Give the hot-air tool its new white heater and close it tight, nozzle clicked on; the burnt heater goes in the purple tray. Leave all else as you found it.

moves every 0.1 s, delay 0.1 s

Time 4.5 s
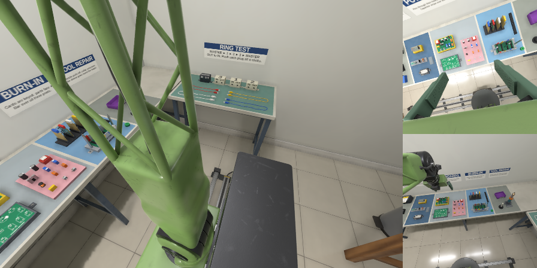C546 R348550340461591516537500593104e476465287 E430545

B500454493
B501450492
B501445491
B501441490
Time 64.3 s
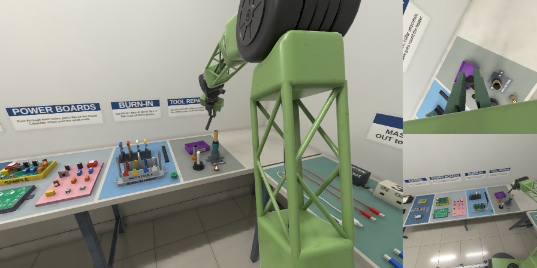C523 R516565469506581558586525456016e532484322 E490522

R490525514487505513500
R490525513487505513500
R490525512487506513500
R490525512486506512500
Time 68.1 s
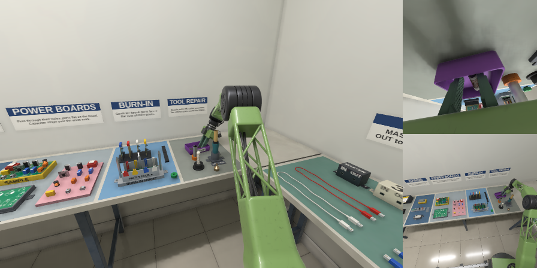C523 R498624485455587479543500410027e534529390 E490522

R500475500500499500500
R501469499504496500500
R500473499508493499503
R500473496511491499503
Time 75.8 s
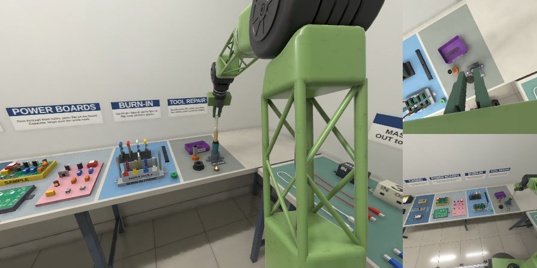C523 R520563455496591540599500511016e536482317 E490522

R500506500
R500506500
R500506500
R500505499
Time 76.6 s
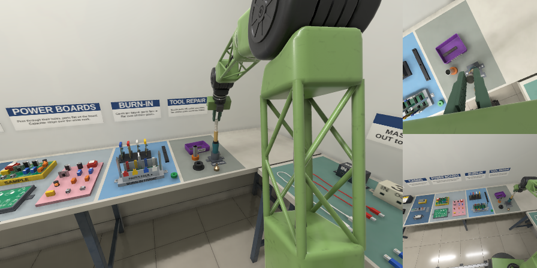C523 R520568455496591540599500511016e536483318 E490522

R500505500
R500506500
R500506500
R500506500
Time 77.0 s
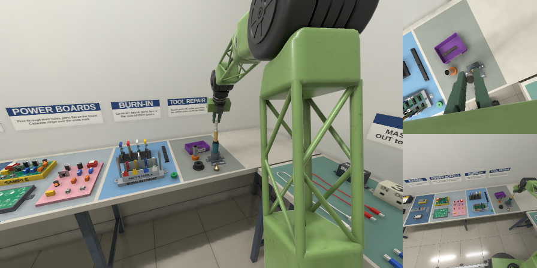C523 R520570455496591540599500511016e536483319 E490522

R500506500
R500506500
R500505500
R500505500
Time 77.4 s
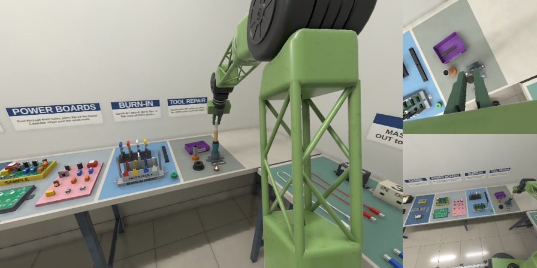C523 R520573455496591540599500511016e536483319 E490522

R500506500
R500506500
R500506500
R500505500
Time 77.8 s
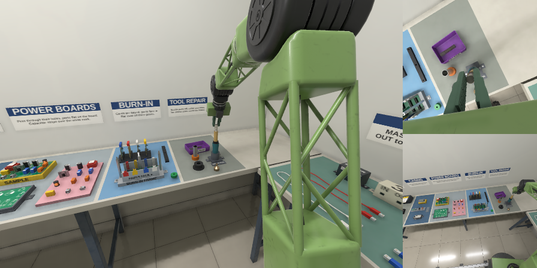C523 R520575455496591540599500511016e536483320 E490522

R500506500
R500506500
R500506500
R500506500
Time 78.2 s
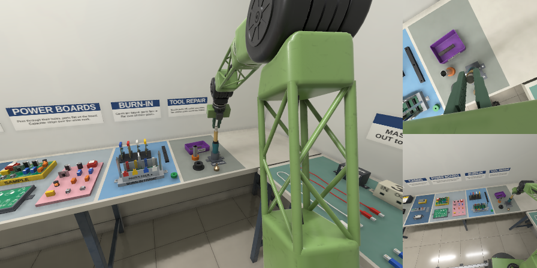C523 R520578455496591540599500511016e535484321 E490522

R500505500
R500505500
R500505500
hold
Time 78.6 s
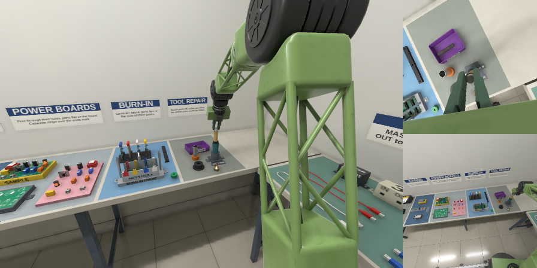C523 R520580456496591540599500511016e535484322 E490522

R500501499
hold
hold
R500500500500500500511
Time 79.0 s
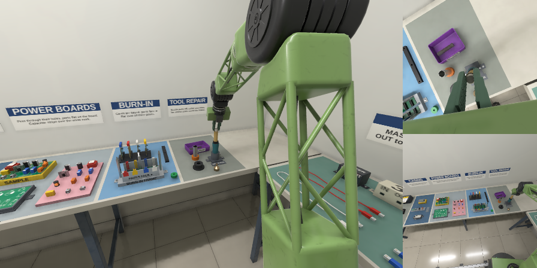C523 R520581455496591540599500511016e535484322 E490522

hold
hold
hold
hold
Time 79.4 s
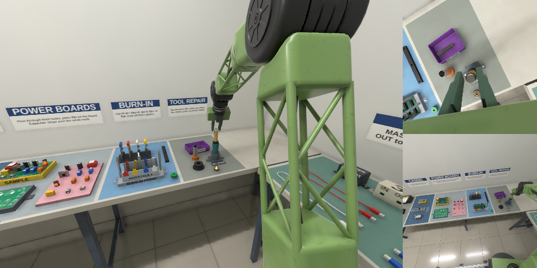C523 R520581455496591541599500511027e535484322 E490522

hold
R500487500
R498476499500499500504
R490476495
R481489491500498500510
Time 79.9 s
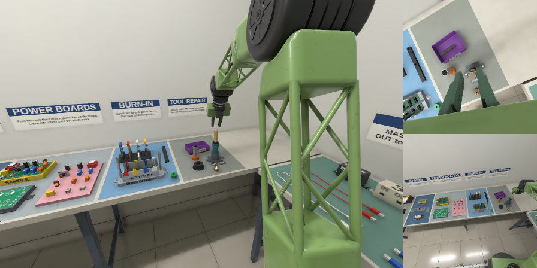C522 R520574455496591541599500512030e535483320 E490522

R470506486501496500500
R463521484501495501506
R460533486501495501500
R463540490501495501506
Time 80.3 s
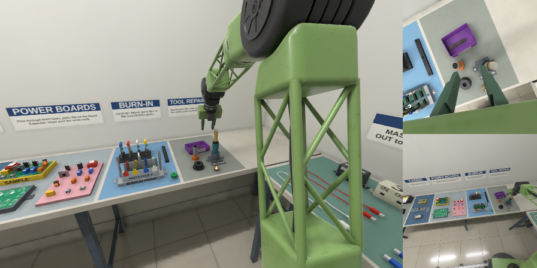C523 R506579449493591541599500517043e532482316 E490522

R468544496501495500500
R475544502501495500500
R484536506501496501500
R492524507501497501500
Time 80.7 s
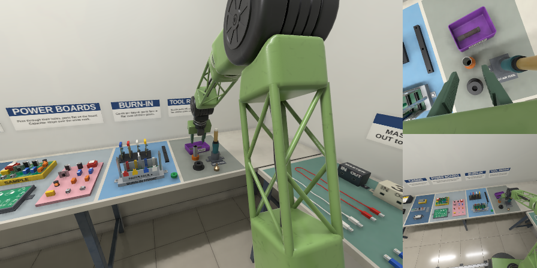C523 R494597448490590542597500524050e527485322 E490522

R497512504
R499504502500500500503
hold
hold
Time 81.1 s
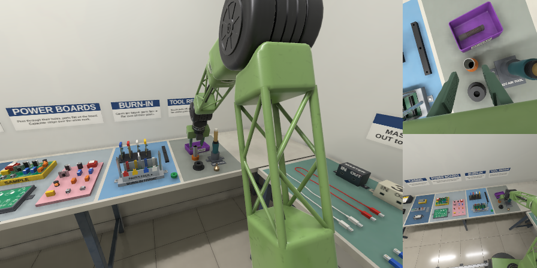C523 R493601450489590543597500525053e525487326 E490522

hold
hold
R498511505500500500494
R497522510500500500488
R496526512
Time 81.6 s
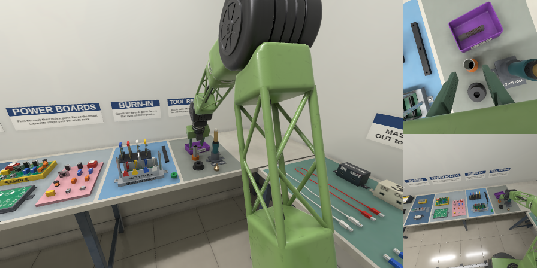C522 R492602451489590543597500525050e525487328 E490522

R497521510500499500495
R497518509
R498515507
R499507503
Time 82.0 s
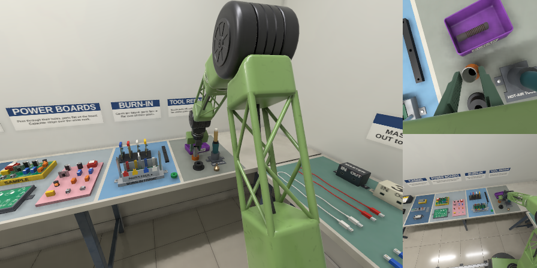C523 R491613455488590542596500526035e523491336 E490522

hold
hold
R500500500500501500464
hold
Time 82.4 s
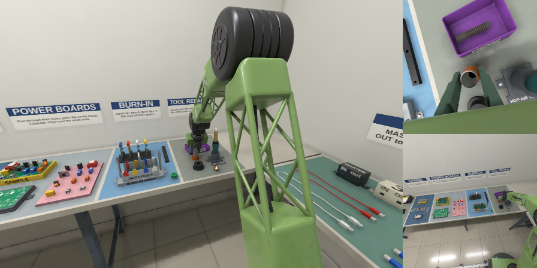C523 R491614456488590542596500526035e522492338 E490522

hold
hold
hold
hold
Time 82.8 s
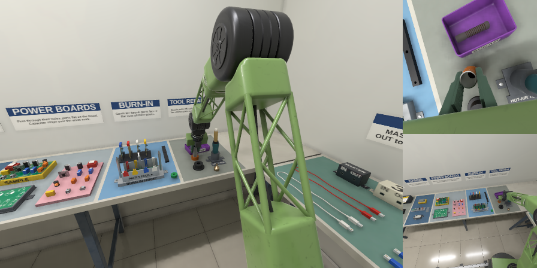C523 R491614456489590542597500525025e522492338 E490522

hold
hold
R500489500
R500477500
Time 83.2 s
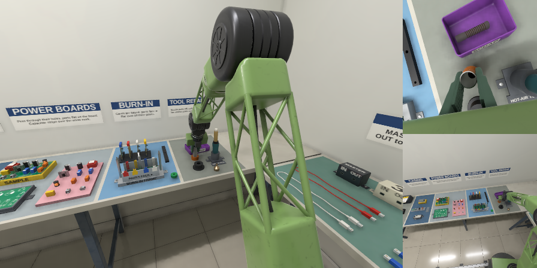C523 R491614456489590542597500525025e522492338 E490522

R501464500
R501457500500501500500
R503451499501502500500
R504451500500503500500
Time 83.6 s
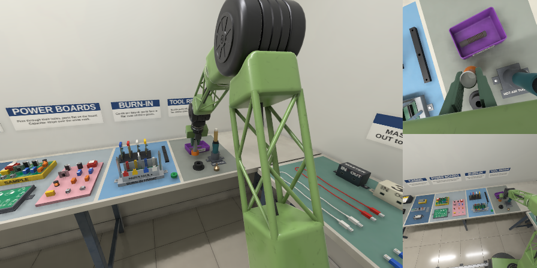C523 R491601456489590542597500525025e524489331 E490522

R508450500500503500500
R512451500500503500500
R517451499500504500500
R522455499500504500500
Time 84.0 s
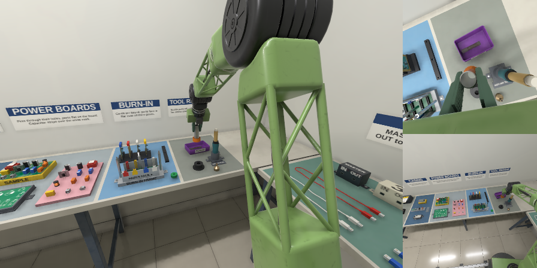C523 R494580456491590543598500521025e527485323 E490522

R530461499500504500500
R537467498500503500500
R541480498500503500500
R541491498500503500500
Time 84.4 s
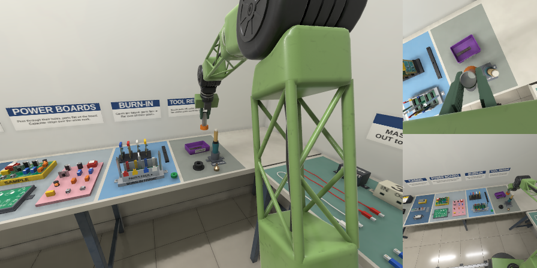C523 R506563455493590543599500516025e532482317 E490522

R531505499500503500500
R518515499
R507519499
R503517500
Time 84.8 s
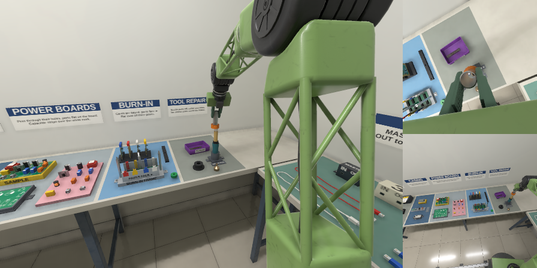C523 R519563455494590544599501512025e536482315 E490522

R500511500
hold
hold
hold
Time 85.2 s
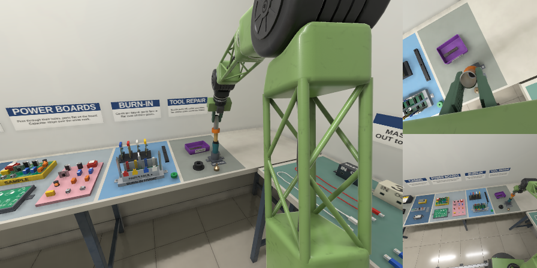C523 R520568454494590543599500512025e536482316 E490522

hold
R501501501
R501502501
R500504501
R500504500
R500505500
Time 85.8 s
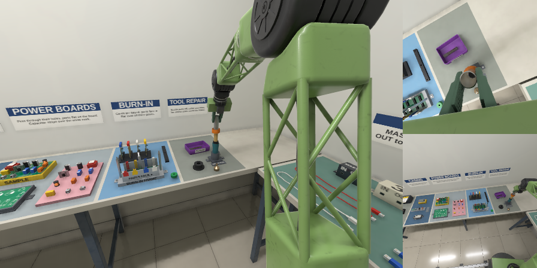C523 R520569455494590544599500512025e536482316 E490522

R500505499
hold
hold
hold
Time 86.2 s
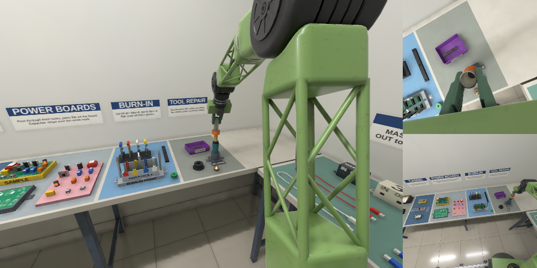C523 R520571455494590543599500512025e536482317 E490522

hold
R500512500
R501523500
R501526501
R500521500
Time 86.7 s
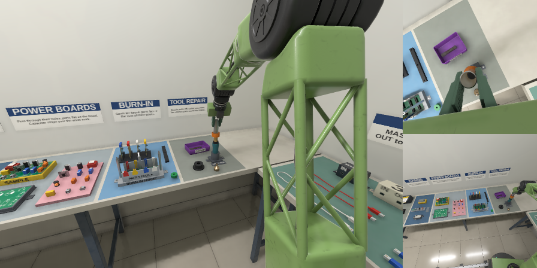C523 R520576455494590543599500512025e536483318 E490522

R500518500
R500514500
R500507500
hold
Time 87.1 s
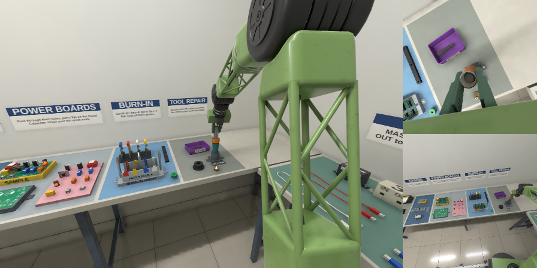C523 R520584455494590544599500512025e536484321 E490522

hold
hold
hold
R500500500500500499529
hold
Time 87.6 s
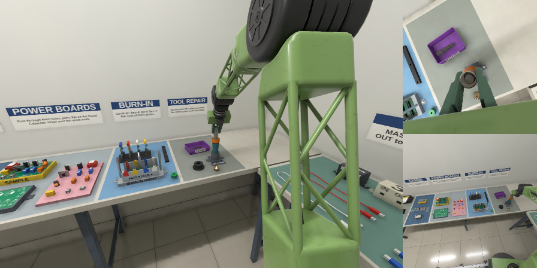C523 R520584455494590543599500512025e536484321 E490522

hold
hold
hold
hold
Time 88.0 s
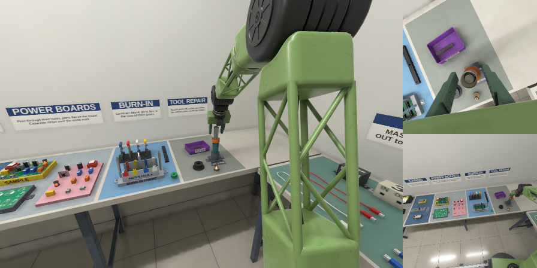C523 R520584455495590543599500512054e535484321 E490522

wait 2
R500502500498497499500
R500505499496494497500
R500508499493491495500
R500508498491489494500
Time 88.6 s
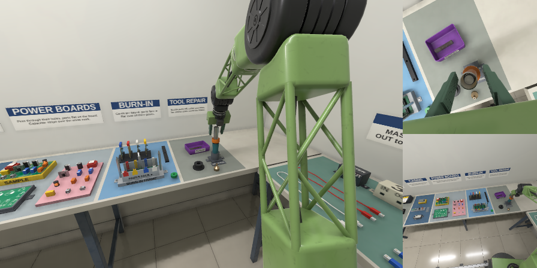C523 R520586455495592540598497518054e535484322 E490522

R500510498490487494500
R500509497490487495500
R501509497490487495500
R501509498490487496500
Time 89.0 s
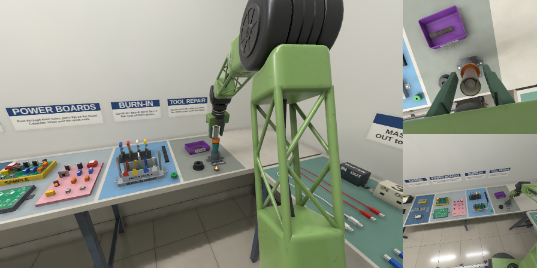C523 R520589453497597525593493536054e535487329 E490522

R500510498489486496500
R500508498490486497500
R500508498490487497500
R500507498491489498500
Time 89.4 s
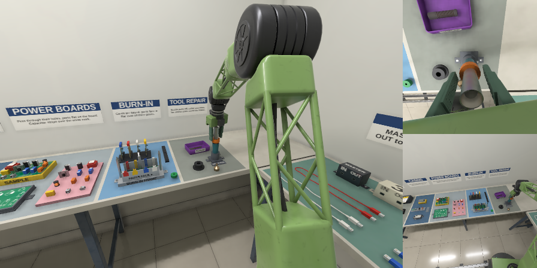C523 R520593453498599510583496555054e534490337 E490522

R500506498493491499500
R500504499495494499500
R500502499497497499500
hold
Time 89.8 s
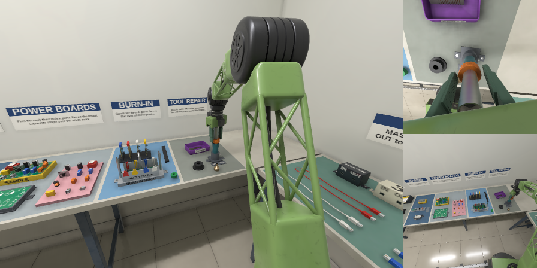C523 R520595452500600501576500565054e533493343 E490522

hold
R500500501500500500460
R500500500500500500460
R500500500500500500460
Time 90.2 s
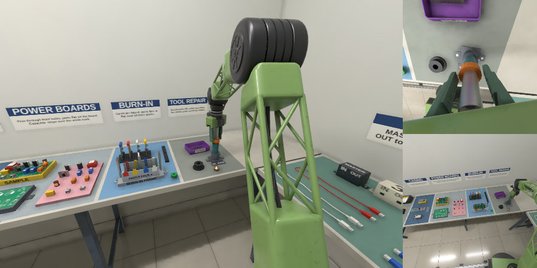C523 R520595452500600500576500565049e533494344 E490522

R500500500500500500460
R500500500500500500490
R500500500500500500490
R500500500500500500490
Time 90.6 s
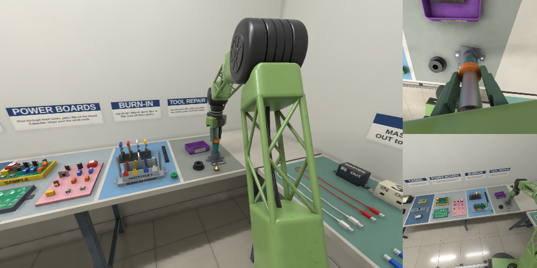C523 R521595452500600500576500565043e533494344 E490522

hold
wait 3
R500500500500517500500
R500500500500533500500
R500500500500540500500
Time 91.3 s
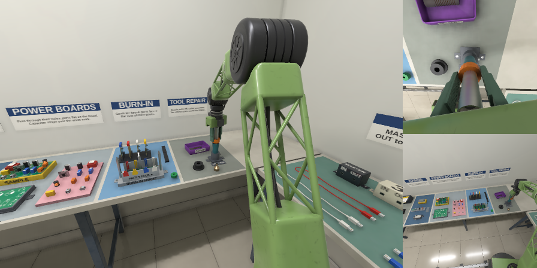C523 R521595452500600500585500552043e533494344 E490522

R500500500500542500500
R500500500500542500500
R500500500500542500500
R500500500500543500500
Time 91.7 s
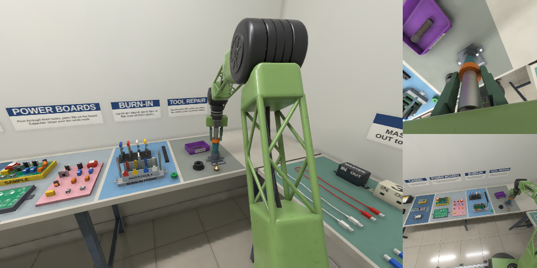C523 R521595452500600500600500494043e533494344 E490522

R499500500500543500500
R499500500500542500500
R499500500500542500500
R499500500500542500500
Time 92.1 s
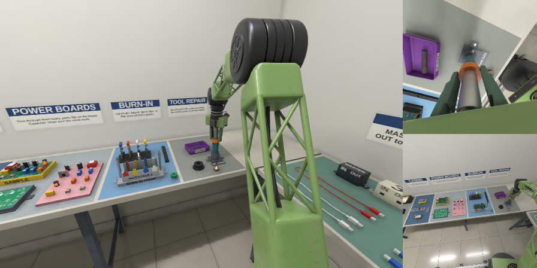C523 R521595452500600500577500436043e533494344 E490522

R499500500500542500500
R499500500500542500500
R499500500500542500500
R499500500500541500500
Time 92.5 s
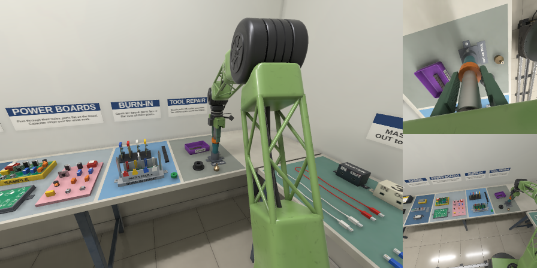C523 R521595452500600500525500403043e533494344 E490522

R499500500500541500500
R499500500500542500500
R499500500500542500500
R499500500500542500500
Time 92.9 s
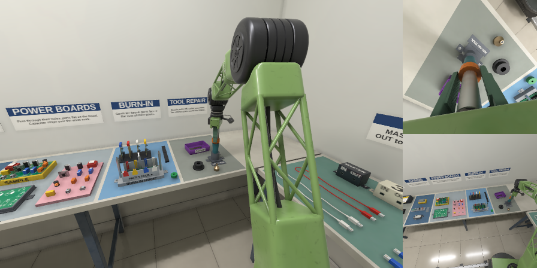C523 R521596452500600500465500406043e533494344 E490522

R499500500500543500500
R499500501500543500500
R499500501500542500500
R499500501500536500500
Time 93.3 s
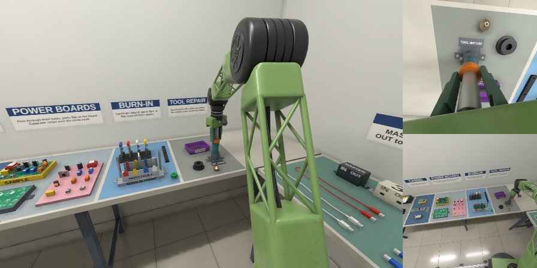C523 R521596452500600500416500445043e533494344 E490522

R499500501500520500500
hold
hold
R500500500500500500500
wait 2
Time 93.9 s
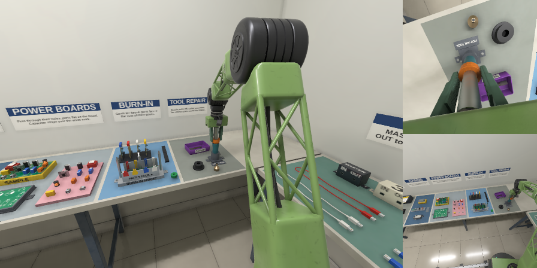C523 R521596452500600500405500468043e533494344 E490522

hold
R500500500500500500510
R500500500500500500508
hold
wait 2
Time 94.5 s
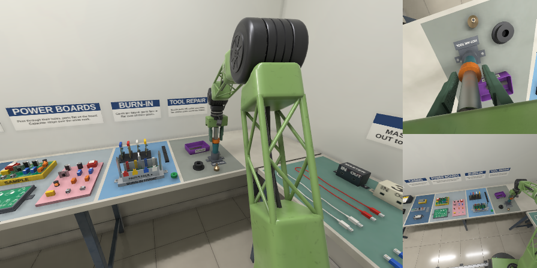C523 R521596452500600500405500468051e533494344 E490522

R500500500500489500500
R499500500500474500500
R499500501500464500500
R499500501500460500500
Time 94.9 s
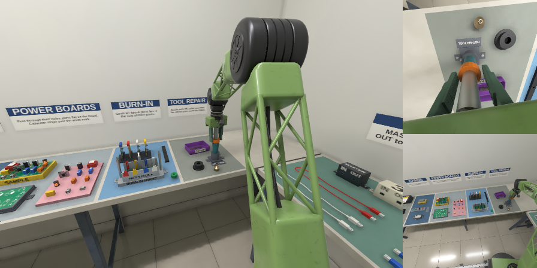C523 R520596452500600500416500446051e533494343 E490522

R500500500500459500500
R500499500500459500500
R500500500500459500500
R500500500500458500500
